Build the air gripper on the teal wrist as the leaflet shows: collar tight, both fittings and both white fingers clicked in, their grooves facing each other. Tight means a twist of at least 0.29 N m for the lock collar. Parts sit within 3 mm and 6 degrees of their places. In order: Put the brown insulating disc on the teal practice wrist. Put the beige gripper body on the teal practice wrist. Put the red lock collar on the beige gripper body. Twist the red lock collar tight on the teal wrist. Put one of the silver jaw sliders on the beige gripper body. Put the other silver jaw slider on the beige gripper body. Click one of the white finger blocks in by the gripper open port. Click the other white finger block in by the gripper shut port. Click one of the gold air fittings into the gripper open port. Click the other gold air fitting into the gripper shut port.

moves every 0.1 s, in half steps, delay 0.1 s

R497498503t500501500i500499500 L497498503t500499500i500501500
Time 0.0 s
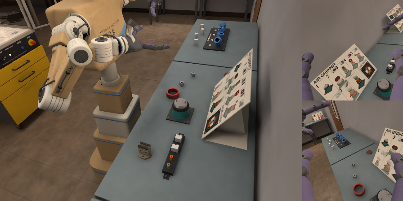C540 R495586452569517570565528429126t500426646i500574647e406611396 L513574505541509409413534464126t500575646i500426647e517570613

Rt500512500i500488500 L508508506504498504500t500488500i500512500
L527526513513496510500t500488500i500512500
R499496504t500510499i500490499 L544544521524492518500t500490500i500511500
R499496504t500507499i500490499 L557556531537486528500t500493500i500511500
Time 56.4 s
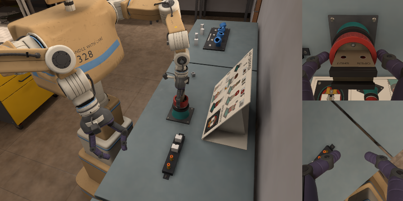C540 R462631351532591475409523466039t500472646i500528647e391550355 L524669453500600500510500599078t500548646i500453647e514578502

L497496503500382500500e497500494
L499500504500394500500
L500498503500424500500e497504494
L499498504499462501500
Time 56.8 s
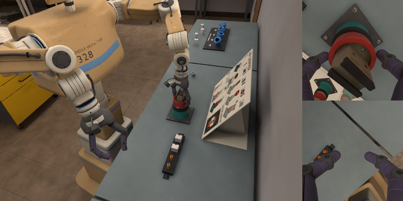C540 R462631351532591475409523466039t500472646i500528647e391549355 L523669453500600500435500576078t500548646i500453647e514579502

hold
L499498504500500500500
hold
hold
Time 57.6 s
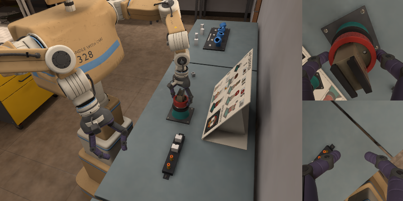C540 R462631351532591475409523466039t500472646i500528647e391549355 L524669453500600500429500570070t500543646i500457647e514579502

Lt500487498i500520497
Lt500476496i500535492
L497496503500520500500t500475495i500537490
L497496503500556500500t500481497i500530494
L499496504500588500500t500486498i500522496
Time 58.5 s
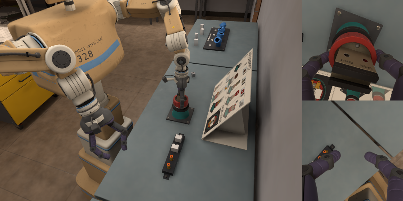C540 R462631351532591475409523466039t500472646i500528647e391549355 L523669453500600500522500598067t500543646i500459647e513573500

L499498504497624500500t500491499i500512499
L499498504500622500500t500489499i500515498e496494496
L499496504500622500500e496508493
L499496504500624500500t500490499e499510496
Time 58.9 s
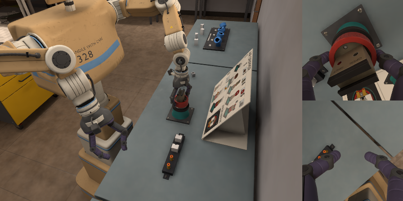C540 R462631351532591475409523466039t500472646i500528647e391549355 L523669453500600500590500544067t500542646i500459647e512571500

L499496504499624501500t500491499i500514498
L499498504499624501500e496502493
L497496503499622499500i500513498e497508494
L497496503499624499500e499510496
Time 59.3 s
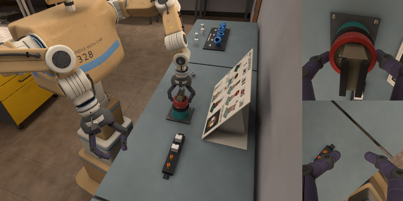C540 R462631351532591475409523466039t500472646i500528647e391549355 L523669453500600500591500458067t500543646i500459647e512571500

L499496501499626501500
L499496504499626501500t500492499i500512499e496502493
L497496503500626500500e497504494
L497496503500622500500e497506494
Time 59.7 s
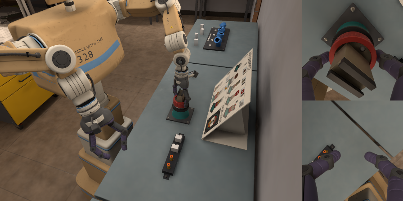C540 R462631351532591475409523466039t500472646i500528647e391549355 L524669453500600500533500406067t500543646i500459647e512570500

L497496503500622500500e497504494
L497496503499624501500e500500500
L497496503499626501500e500502500
L497496503499616499500
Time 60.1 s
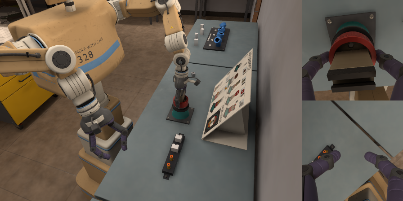C540 R462631351532591475409523466039t500472646i500528647e391550355 L524669453499600500439500421067t500542646i500458647e512571500

L497496503499606499500e494496492
L497496503500576500500
L499496504500538500500t500491499i500515498
L499496504
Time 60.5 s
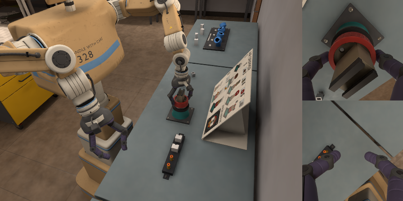C540 R462631351533591475409523466039t500472646i500528647e391549355 L523669453500600500407500464067t500542646i500458647e511569499

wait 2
Lt500496500i500508500
Lt500499500i500500501
Lt500502500i500498500
Lt500504500i500496500
Lt500504500
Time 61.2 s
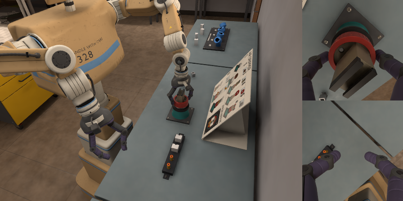C540 R462631351533591475409523466039t500472646i500528647e391549355 L523669453500600500406500465072t500544646i500455647e511569499

Lt500503500
Lt500502500
hold
L499498504500480500500
L499498504500444500500
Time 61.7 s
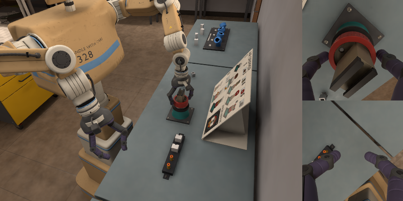C540 R462631351532591475409523466039t500472646i500528647e391549355 L523669453500600500408500461077t500548646i500454647e511569499

L499498504500410500500
L499498501500388500500
L500498503500382500500i500500499
L499498504500378500500
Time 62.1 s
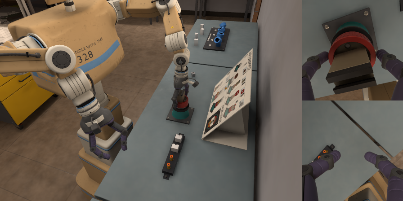C540 R462631351532591475409523466039t500472646i500528647e391549355 L523669453500600500449500414078t500548646i500453647e513573500

L497498503500376500500
L499498504500378500500i500499500
L499498504500376500500e501514499
L499498504500376500500
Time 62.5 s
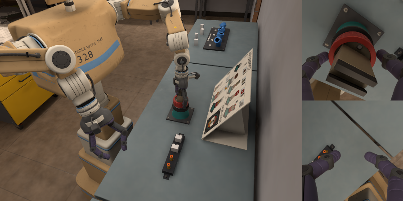C540 R462631351533591475409523466039t500472646i500528647e391549355 L524669453500600500545500411078t500548646i500453647e514579502

L497496503500376500500e497500494
Re504504501 L497498503501376501500e496498493
L497498503500376500500e494496494
Re504506501 L499500504500376500500e497504494
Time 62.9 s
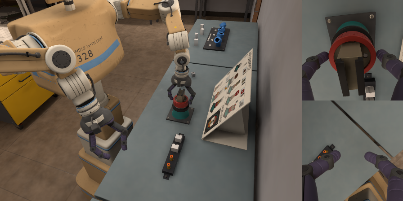C540 R462631351532591475409523466039t500472646i500528647e391549355 L523670453500600500598500480078t500548646i500453647e514579502

L500494503500378500500e499502496
L497500506501376501500e499502493
L499494504500378500500e499496496
L499496504500376500500
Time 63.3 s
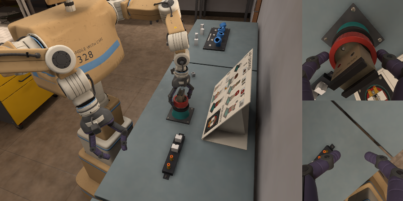C540 R462631351533591475409523466039t500472646i500528647e391549355 L523669453500600500584500555078t500548646i500453647e514578502

L499498504500376500500e499504496
L499498504500376500500e497496494
L499498501500376500500e496500493
L497498503500376500500e497502494
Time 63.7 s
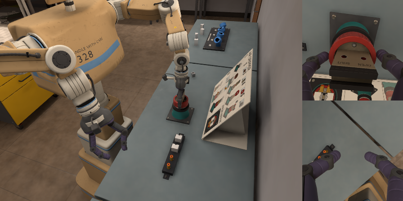C540 R462631351532591475409523466039t500472646i500528647e391549355 L523669453500600500510500599078t500548646i500453647e514578502

L499498504500382500500e499502496
L499498504500394500500
L499496504500424500500
L499498504500462500500
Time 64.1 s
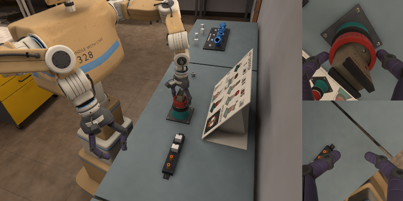C540 R462631351532591475409523466039t500472646i500528647e391550355 L523669453500600500432500573078t500548646i500453647e514580502

hold
hold
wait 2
Lt500495500i500505500
hold
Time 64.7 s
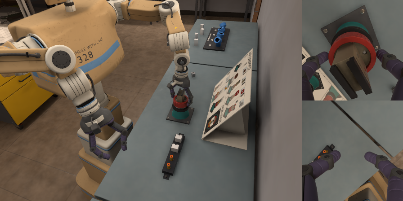C540 R462631351533591475409523466039t500472646i500528647e391550355 L523669453500600500429500571078t500548646i500453647e514580502

Li500505500
Lt500496500i500501500
Lt500493499i500512499
Lt500478496i500534493
Lt500464490i500552481
Lt500461488i500555477
L499496504499504501500i500554478
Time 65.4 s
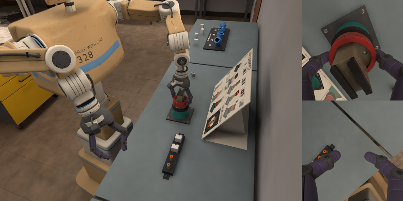C540 R462631351532591475409523466039t500472646i500528647e391550355 L523669453500600500429500571066t500541646i500459646e514580502

L499496504499536501500t500464490i500550481e496488496
L499496501500574500500t500467491i500548483
L499496501499602499500t500468492i500546485
L497496503499616499500t500469493i500544486
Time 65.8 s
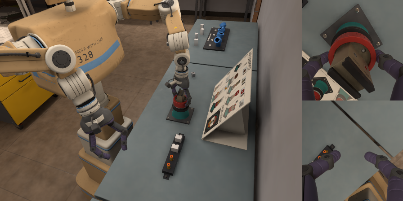C540 R462631351533591475409523466039t500472646i500528647e391549355 L523670453499600500450500586066t500541645i500459646e514578501

L497496503500622500500t500470493i500543487
L499496501500624500500e487474484
L499496501499624501500
L497496503499624501500t500471493i500542487
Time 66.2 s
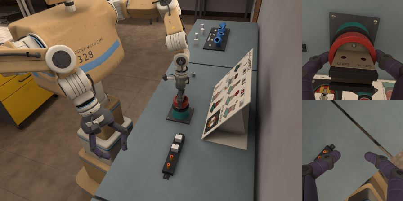C540 R462631351532591475409523466039t500472646i500528647e391549355 L524670453500600500533500594066t500541645i500459646e513573500

L497496503500622500500e494498492
L497496503499624499500t500471494e497506494
L497496503497622500500e501504501
L497496503499626501500e497504494
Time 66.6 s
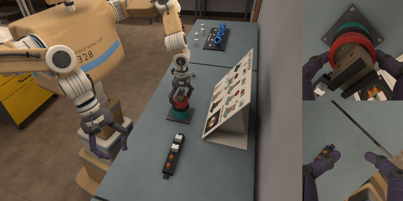C540 R462631351532591475409523466039t500472646i500528647e391549355 L524670453500600500594500534066t500541645i500459646e512571500

L497496503500622500500e497502494
L497496503500624500500e497504494
L497496503500624500500e499506496
L497496503499626501500
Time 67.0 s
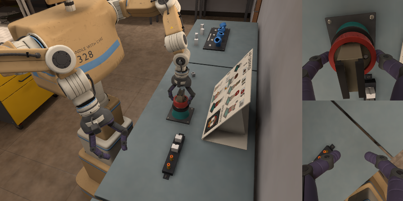C540 R462631351532591475409523466039t500472646i500528647e391549355 L524670453500600500585500448066t500541646i500459646e512571499

L497496503499626501500e499498499
L497496503500626500500e497506494
L497496503500624500500e499510496
L497496503500624500500e499506496
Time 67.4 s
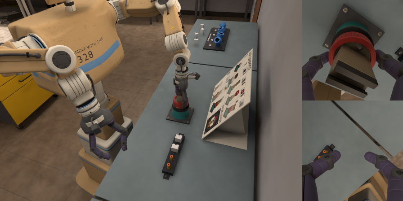C540 R462631351532591475409523466039t500472646i500528647e391549355 L524670453500600500512500401066t500541646i500459646e512571499

L497496506500624500500e499500499
L499496504500620500500e496500493
L499496504500614500500e497504494
L500496503499600501500
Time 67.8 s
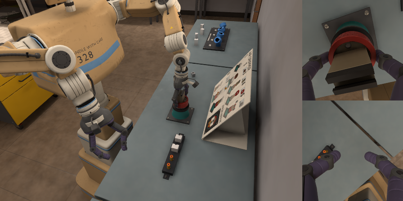C540 R462631351532591475409523466039t500472646i500528647e391549355 L523670453500600500433500426065t500541646i500459646e512571499

L499498504499564501500
hold
hold
hold
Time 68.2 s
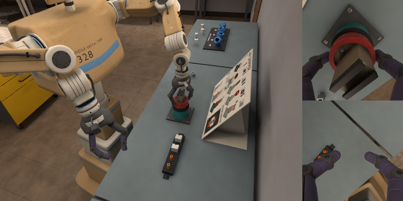C540 R462631351532591475409523466039t500472646i500528647e391549355 L524670452499600500407499463066t500541646i500459646e511570499

Lt500478496i500532493
L496496507500504500500t500492499i500511499
L496494507t500501500i500499500
Lt500503500i500497500
L500492506t500505500i500496500
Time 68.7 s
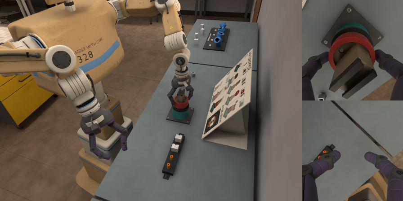C540 R462631351532591475409523466039t500472646i500528647e391549355 L523669453500600500407500465071t500543646i500456647e512570499

L499486504t500507500i500495500
L500462503t500505500i500497500
L500438503t500502500
L499426504
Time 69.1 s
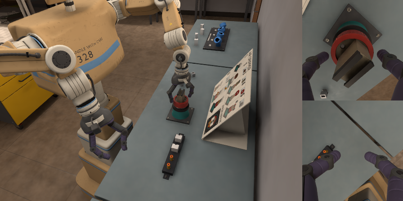C540 R462631351532591475409523466039t500472646i500528647e391549355 L524664453500600500406499465080t500549646i500452647e511567500

L499428504
L499452504
hold
hold
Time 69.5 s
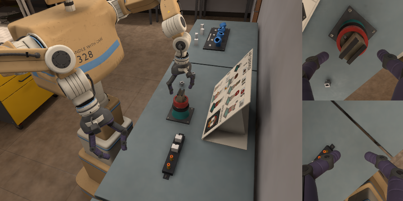C540 R462631351533591475409523466039t500472646i500528647e391549355 L523652453500600500406500465080t500549646i500452647e510559502

hold
hold
hold
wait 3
L507492530496484496500t500487500i500512500
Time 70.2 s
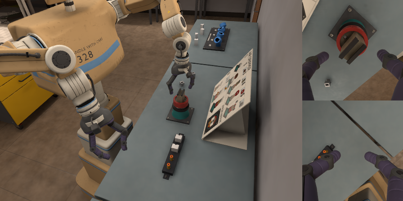C540 R462631351533591475409523466039t500472646i500528647e391549355 L523653453499600500406499465080t500549646i500452647e510559502

L517486559490464493500
L525482588483444489500t500490500i500512500
L528484599479430487500t500489500i500512500
L528488605476418487500t500489500i500512500
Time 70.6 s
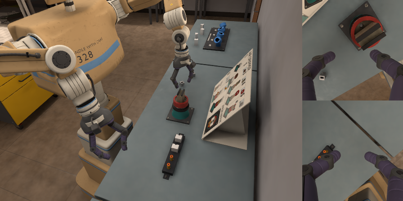C540 R462631351533591475409523466039t500472646i500528647e391549355 L528650465507599493420501440055t500536646i500464647e516557516

L527492600477414489500t500496499i500506499
L527498595479412493500t500485496i500524493
L525500591479410496500t500495499i500507498e498512589
L525504588482412499500t500485496i500520493
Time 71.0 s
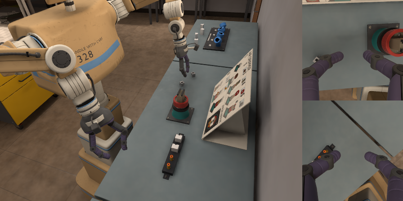C540 R462631352533591475409523466039t500472646i500528647e391549355 L534649485521596484471491405022t500522644i500483644e520559542

L525506588482412501500t500505502i500491503
L525508585482412504500i500490504
L525512585483410508500
L525516582483412511500
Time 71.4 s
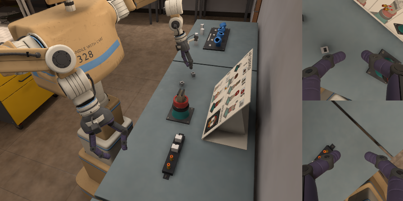C540 R462631352532591475409523466039t500472646i500528647e391549355 L540651503529595487533478408028t500524645i500479646e518563559

L527518583482412516500e480522559
L525522582480414517500
L525530582479416521500
L525540582477418525500
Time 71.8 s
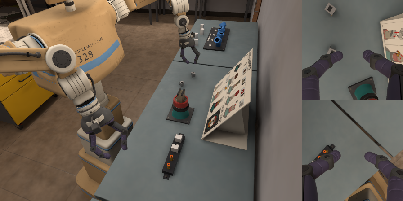C540 R462631352532591475409523466039t500472646i500528647e391549355 L546656521524597491583475450032t500525646i500476647e514568573

L525550582477420528500
L523566571479426530500
L518578558480432528500
L510576535486450520500
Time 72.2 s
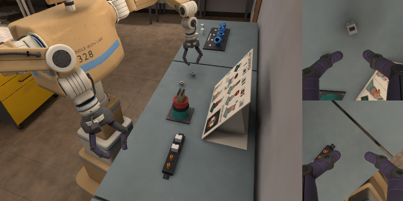C540 R462630352532591475409523466039t500472646i500528647e391549355 L551671538507598483599495513032t500525646i500476647e509578582

L503564517491468511500
L499536504496486504500
L497510500499496499500
hold
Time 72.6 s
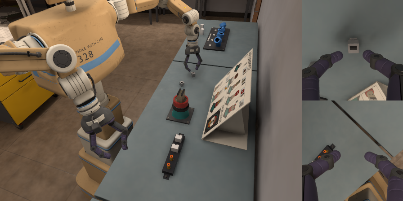C540 R462630352532591475409523466039t500472646i500528647e391549355 L552681540505598480596501527032t500525646i500476647e510582581

L496496499
hold
L497496500500500500500
L499504496
L501520493501502499500
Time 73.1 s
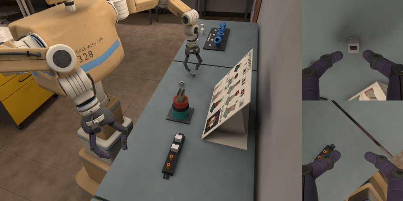C540 R462630352532591475409523466039t500472646i500528647e391549355 L552681540505598480596501527032t500525646i500476647e510582581

L501532493e514522480
L500534497e510524484
L499524499
L497510500
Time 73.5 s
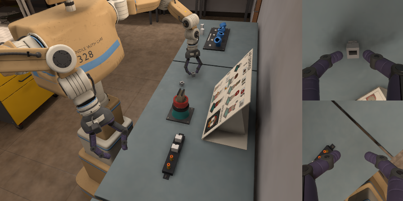C540 R462631352532591475409523466039t500472646i500528647e391550355 L553687539505598481596500526032t500525646i500476647e512585578

hold
hold
hold
hold
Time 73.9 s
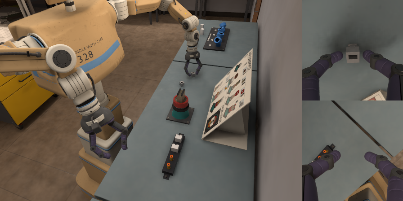C540 R462630352532591475409523466039t500472646i500528647e391550355 L553688539505598480596500526032t500525646i500476647e512586578

hold
L497494497
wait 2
L496496499
hold
Lt500497500i500504500
L499498501t500489500i500505500
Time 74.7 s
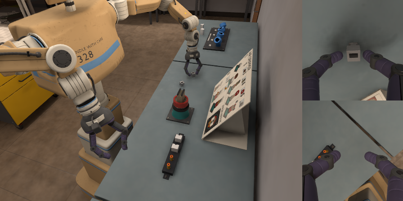C540 R462630352532591475409523466039t500472646i500528647e391550355 L552688538505598480596500526032t500525646i500476647e512586578

L499500504t500490500i500505500
Lt500496500i500505500
Lt500503500i500505500
Lt500491497i500514495
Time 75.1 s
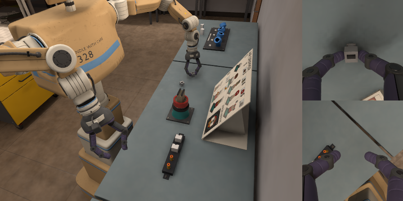C540 R462630352532591475409523466039t500472646i500528647e391550355 L553688539505598480596500526019t500516646i500480647e512586578

Lt500478490i500528486
Lt500469484i500537477
L497494500t500474486i500534480
L496476499t500476488i500533482
